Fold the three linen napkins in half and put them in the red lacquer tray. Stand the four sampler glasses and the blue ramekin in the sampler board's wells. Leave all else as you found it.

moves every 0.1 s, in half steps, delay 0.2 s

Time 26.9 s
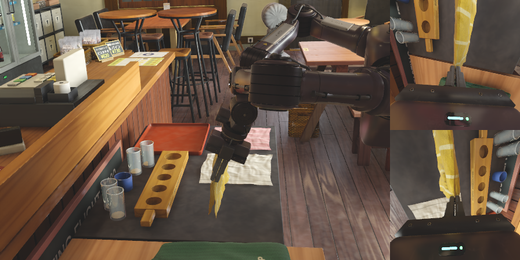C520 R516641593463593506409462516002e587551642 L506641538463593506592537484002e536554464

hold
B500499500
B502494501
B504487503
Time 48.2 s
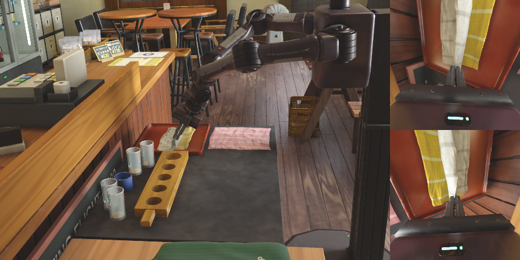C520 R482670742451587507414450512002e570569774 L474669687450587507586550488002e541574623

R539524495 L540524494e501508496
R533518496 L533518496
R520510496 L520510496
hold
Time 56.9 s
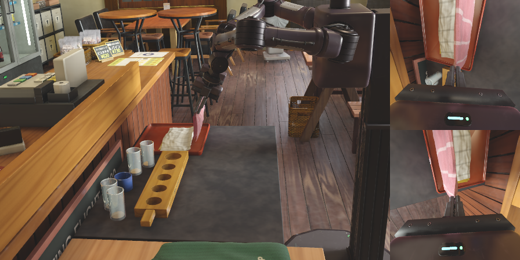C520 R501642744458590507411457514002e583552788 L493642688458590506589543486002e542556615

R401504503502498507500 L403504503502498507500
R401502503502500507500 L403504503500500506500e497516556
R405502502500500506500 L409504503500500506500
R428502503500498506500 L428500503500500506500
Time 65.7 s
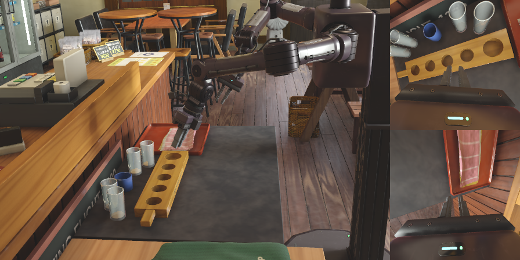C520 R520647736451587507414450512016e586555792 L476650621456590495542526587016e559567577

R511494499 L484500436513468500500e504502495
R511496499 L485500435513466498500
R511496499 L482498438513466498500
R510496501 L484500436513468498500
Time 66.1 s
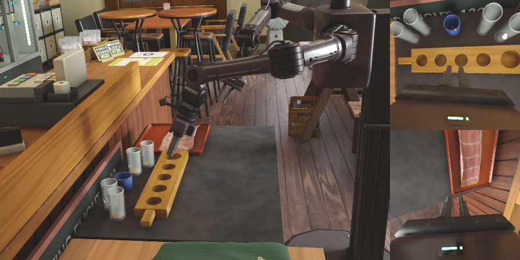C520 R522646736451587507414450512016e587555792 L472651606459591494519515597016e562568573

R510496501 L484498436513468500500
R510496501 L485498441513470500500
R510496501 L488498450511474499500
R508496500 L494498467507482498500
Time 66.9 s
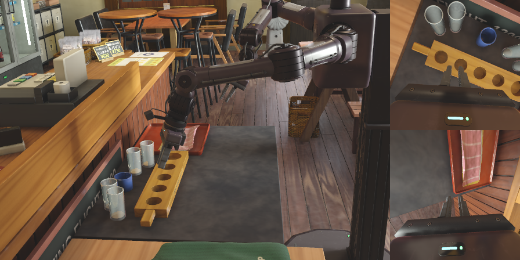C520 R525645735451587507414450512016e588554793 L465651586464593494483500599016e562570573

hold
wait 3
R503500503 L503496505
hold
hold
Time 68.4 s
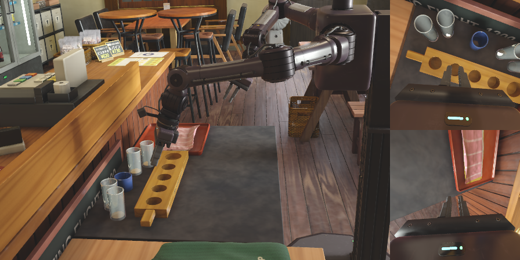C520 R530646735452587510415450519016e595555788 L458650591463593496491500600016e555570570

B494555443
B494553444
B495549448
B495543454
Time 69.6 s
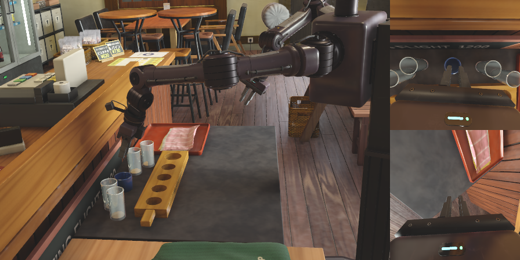C520 R546646724457587525426451545016e626555752 L432651610464593508523500597016e515570560

hold
hold
hold
hold
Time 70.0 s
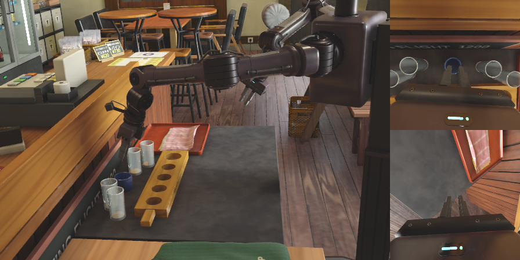C520 R545645723457587526426450545016e626555752 L432651610464593509523500597016e515570560

R504498501500500500540 L504514499500500500540
R503498499500500500540 L504534495500500500540
R501498498500500500540 L504548493500498500540
R502500501500500500540 L504552495499498502540
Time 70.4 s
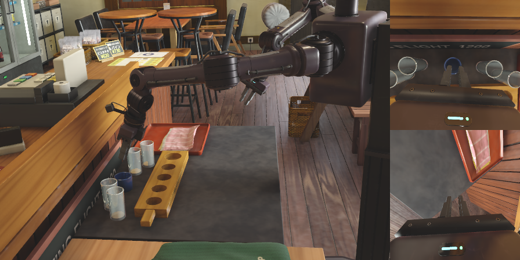C520 R546645724457587526426450545016e626554752 L432654610464593508523500597016e515570560

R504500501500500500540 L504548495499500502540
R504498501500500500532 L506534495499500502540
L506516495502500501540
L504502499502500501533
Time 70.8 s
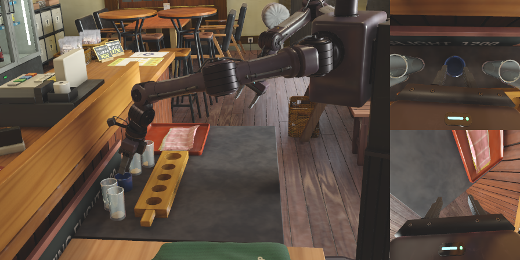C520 R545646724458587526426450545070e625555752 L432665608464593508522501597046e515575561

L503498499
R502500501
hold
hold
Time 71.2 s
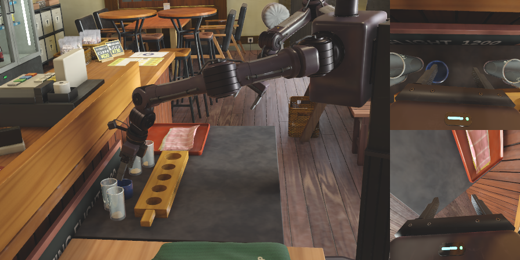C520 R545645723458587526426450544081e625554752 L432666608463593509522500597086e515576561

hold
L504496495500488500500
L505494491500476500500
L505494489500472500500
L506494487500470500500
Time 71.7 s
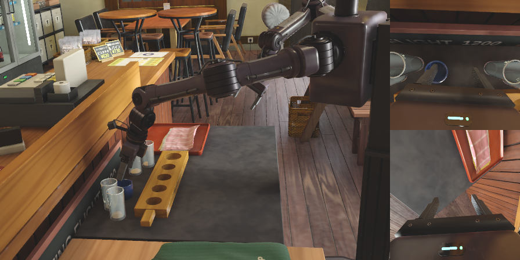C520 R545645724458587526426450544081e625554752 L432666607463593507519500598086e515576561

L504494487500468500500
L505494485500470500500e492498520
L508496482500470500500
L507496477499472502500
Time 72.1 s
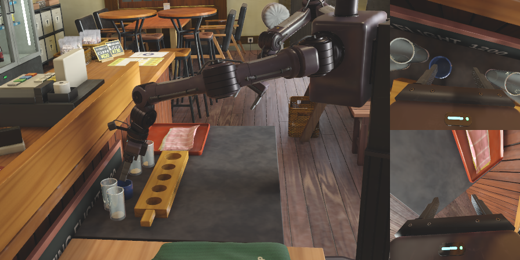C520 R545645724458587526426450544081e625554752 L433665605463593499496500600086e515577562

L509502471498480499500
L510504469498488499500
L508502482
hold
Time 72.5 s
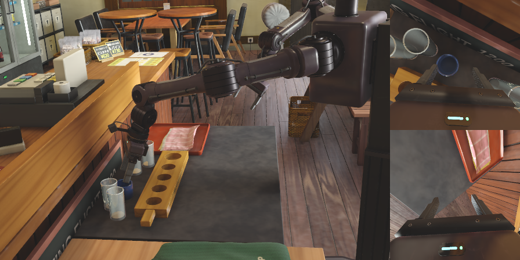C520 R545645724458587526426450545081e625555752 L434665600464593491476500597086e515576562

L502498501
hold
hold
hold
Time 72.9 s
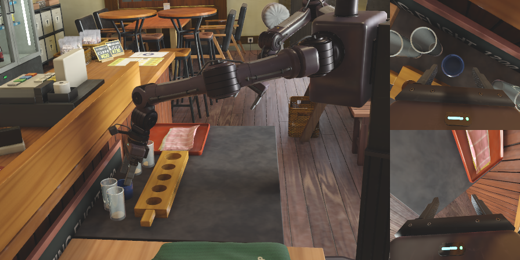C520 R545645724458587526426450544081e625555752 L434666597464593490474500597086e515577561

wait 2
L505494497
L506492495
L504496495502498501500
L504500495
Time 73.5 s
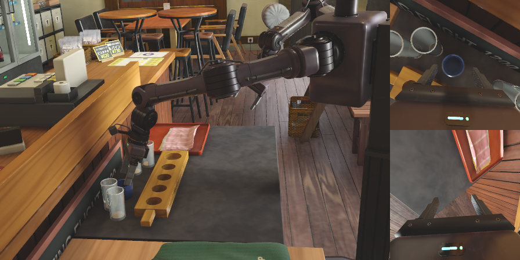C520 R545645724458587526426450544081e625555752 L434666597464593490474500597086e515577561

L505502497500500500500
hold
hold
hold
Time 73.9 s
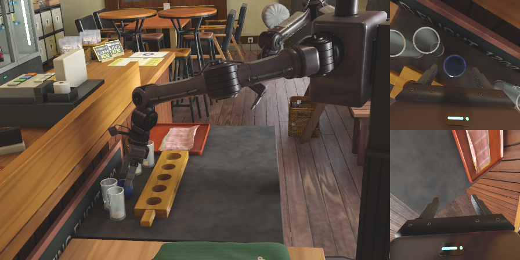C520 R545645724458587526426450544081e625555752 L435666596464593490474500596086e516577559

hold
L499510497
L493524496
L490530497
L490526497
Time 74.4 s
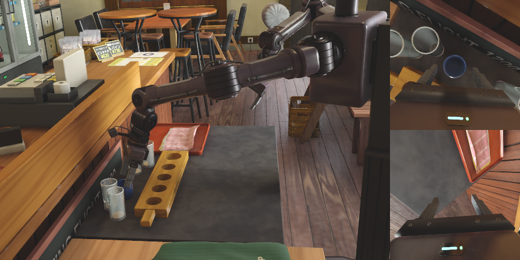C520 R545645724458587526426450544081e625555752 L434668596464593490474500596086e516577560

L499514497
L503502499
hold
hold
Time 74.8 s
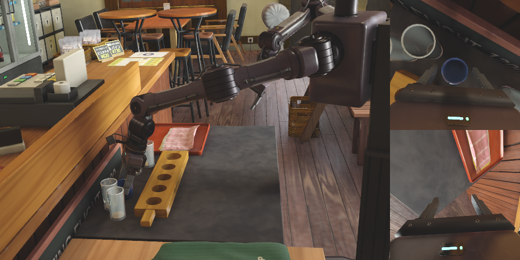C520 R545646724458587526425450544081e625555752 L432673595464593490474500596086e515580563

hold
L502498501500500500469
hold
hold
hold
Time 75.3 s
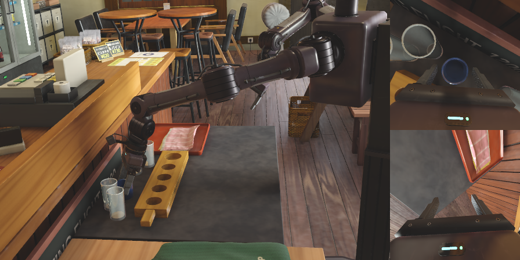C520 R545645724458587526426450545081e625555752 L432673595464593490474500596086e515580563

hold
hold
L504492501
L504476501500500500492
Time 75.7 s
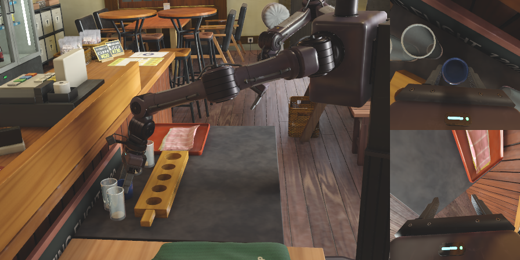C520 R545645724458587526426450544081e625555752 L432673595464593490474500596061e515580563

L504458501
L506444506499504502500
L512440516499508502500
L521450532500514500500e499476497
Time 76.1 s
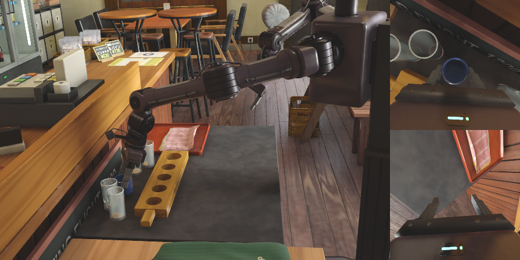C520 R545645724458587526425450544081e625555752 L432667595464593490474500597061e515578562

L532468546500522500500
L538484558500528500500
L541496563500532500500
L542498568500534500500
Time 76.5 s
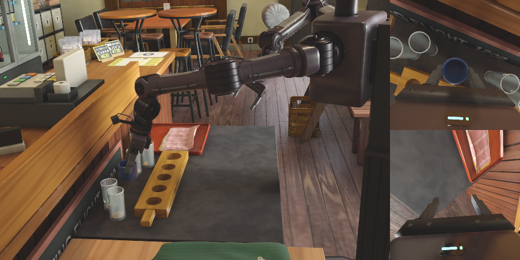C520 R545645724458587526426450545081e625554752 L437659603462593495487500599060e516573558

L544498566500534500500
L546498567500532500500
L546498567500532500500
L544498568500534500500e492496520
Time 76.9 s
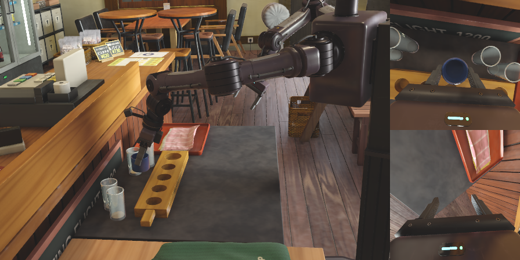C520 R545645724458587526426450545081e625554752 L446659618462593505513500599060e516574557

L544498568500534500500e491496522
L544496566500532500500e491496522
L544498566500532500500
L544498566500534500500
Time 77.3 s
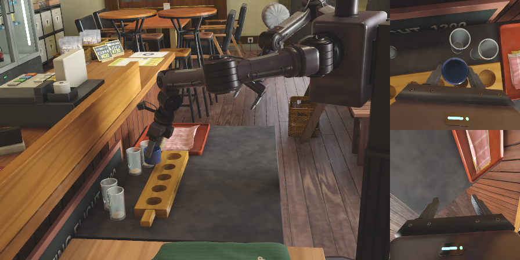C520 R545645724458587526426450544081e625555752 L456659633465593514537500593060e515573560

L545500564501532498500
L544502562501530498500
L541506557500526500500
L531512543502518501500
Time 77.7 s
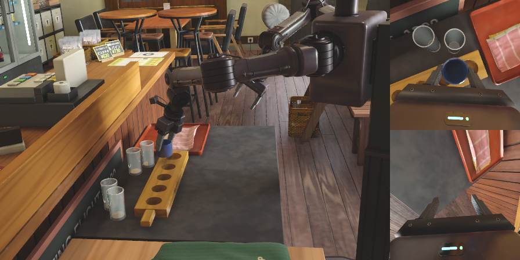C520 R545645724458587526426450545081e625554752 L465659647470593522559500581060e514573565

L520518529502508501500
L512514514500502500500
hold
hold
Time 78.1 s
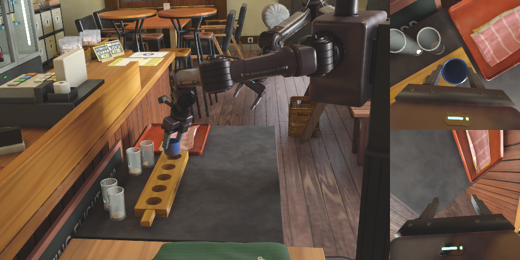C520 R545646724458587526426450545081e625554752 L471662656473593526568500573060e513575570

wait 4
L501498498
hold
L501498498
hold
hold
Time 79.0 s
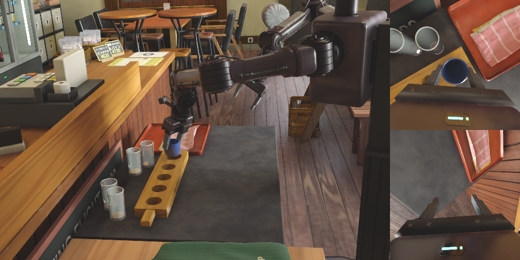C520 R545645724458587526426450545081e625554752 L471663656473593526568500574060e512576570

hold
L504508499
L504520499
L504526499e498508514
L503528499e498508514
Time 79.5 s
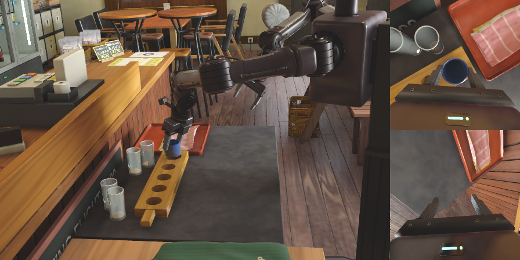C520 R545645724458587526426450545081e625554752 L471664656473593525568500574060e512576570

L502526501e498510512
L504522499
L503510499
L503502499
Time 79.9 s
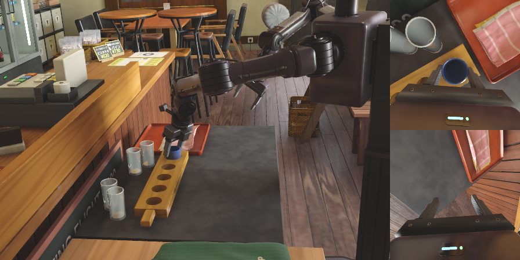C520 R545646724458587526426450545081e625555752 L471670656473593526568500574060e512578572

hold
hold
hold
L503500499500500500526
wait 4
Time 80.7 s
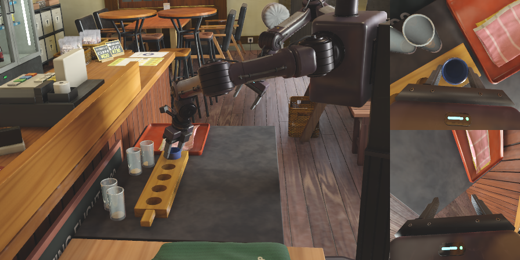C520 R545645724458587526426450545081e625555752 L471671656472593525568500574060e512578572

hold
L502494501
L503474499
L505452497
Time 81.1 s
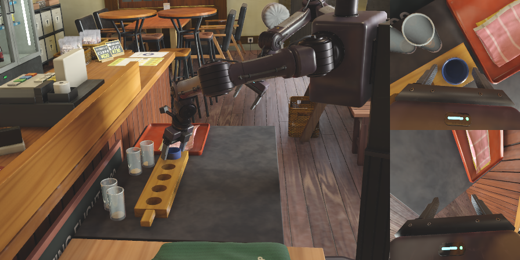C520 R545646724458587526426450545081e625555752 L471672656473593525568500574086e512579572

L508434494
L506424494500502500500
L494436494500510500500
L482456497500520500500
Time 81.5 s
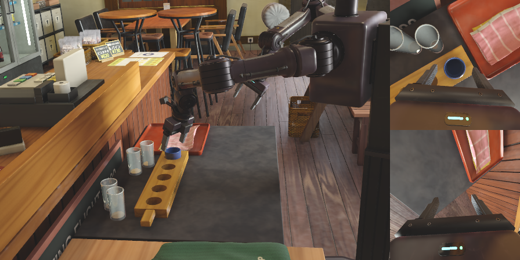C520 R545645724458587526426450545081e625555752 L472661655473593526568500573086e513575569

L472478495500528500500e498486506
L466490496499532502500e498488508
L464500495499534502500e495494515
L464500495500536500500
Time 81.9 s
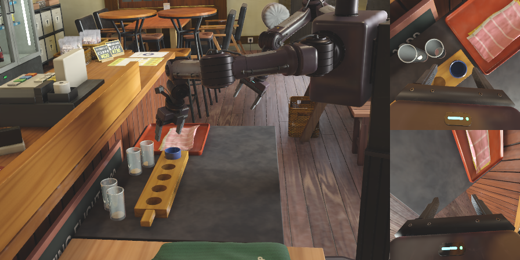C520 R545645724458587526426450545081e625554752 L467652654477593530579500561086e513571567

L464498495500536500500
L464500493500534500500
L464502493500534500500
L464502493499532502500
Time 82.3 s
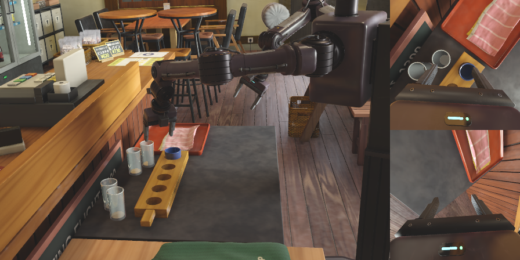C520 R545645724458587526426450544081e625554752 L458653653486593535593500537086e512570570

L464506493499524502500
L469512492500516500500
L482508497500508500500
hold
